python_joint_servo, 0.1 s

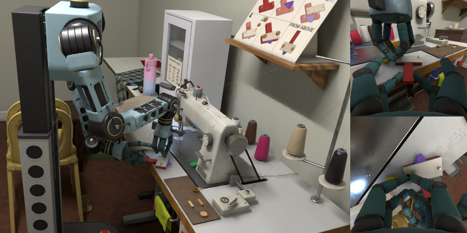R joints 13 4 -43 89 14 -96 167, 369 -25 33, -4 2 -100, -56 -83 0, 1, tips 17 -8 128, 19 9 129, -19 5 130, -19 -5 130. L joints -13 6 -64 65 -121 -58 -140, 302 -43 25, 95 -29 -8, -30 -96 0, 112, tips 19 70 129, 19 -59 132, -19 -18 131, -19 17 131. Torso joints 788. Base. Camera 178 -1288 738, 17 90 -39, 99 -15 8
right.servo_j([0.219, 0.066, -0.752, 1.557, 0.238, -1.683, 2.923])
right.gripper.move(0.001)
right.move_thumb(0.017, -0.008, 0.128)
right.move_index(0.019, 0.009, 0.129)
right.move_middle(-0.019, 0.005, 0.130)
right.move_ring(-0.019, -0.005, 0.130)
left.servo_j([-0.233, 0.108, -1.111, 1.134, -2.114, -1.008, -2.444])
left.gripper.move(0.112)
left.move_thumb(0.019, 0.070, 0.129)
left.move_index(0.019, -0.059, 0.132)
left.move_middle(-0.019, -0.018, 0.131)
left.move_ring(-0.019, 0.017, 0.131)
torso.move(0.788)
base.move(0.000, 0.000, 0.000)

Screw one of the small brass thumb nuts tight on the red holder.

right.servo_j([0.209, 0.057, -0.733, 1.573, 0.234, -1.708, 2.787])
right.gripper.move(0.010)
right.move_thumb(0.018, -0.015, 0.131)
right.move_index(0.019, 0.015, 0.131)
right.move_middle(-0.019, 0.015, 0.131)
right.move_ring(-0.019, -0.014, 0.131)
left.servo_j([-0.232, 0.107, -1.111, 1.135, -2.114, -1.007, -2.444])
left.gripper.move(0.111)
left.move_index(0.019, -0.058, 0.132)
left.move_middle(-0.019, -0.004, 0.126)
left.move_ring(-0.019, 0.004, 0.126)
